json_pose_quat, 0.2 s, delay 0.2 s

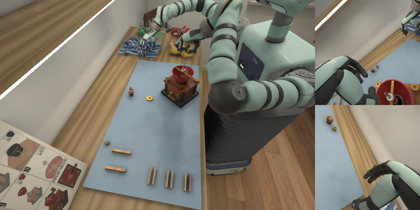R 569 -321 112, 0 0 -100, 97 25 0, 48, tips 13 9 105, 20 70 106, 5 70 105. L 426 -14 255, 4 -14 -99, -98 17 -7, 14, tips 14 -20 90, 14 -58 92, 5 -36 62. Camera 598 555 594, -6 -65 -76, -100 9 0
{"right": {"position": [0.569, -0.321, 0.112], "rotation": [0.000, -0.611, -0.792, 0.001], "gripper": 0.048, "thumb": [0.013, 0.009, 0.105], "index": [0.020, 0.070, 0.106], "middle": [0.005, 0.070, 0.105]}, "left": {"position": [0.426, -0.014, 0.255], "rotation": [0.027, 0.639, -0.766, 0.066], "gripper": 0.014, "thumb": [0.014, -0.020, 0.090], "index": [0.014, -0.058, 0.092], "middle": [0.005, -0.036, 0.062]}}

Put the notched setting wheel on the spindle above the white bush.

{"left": {"position": [0.436, -0.015, 0.252], "rotation": [0.028, 0.606, -0.794, 0.035], "gripper": 0.015}}
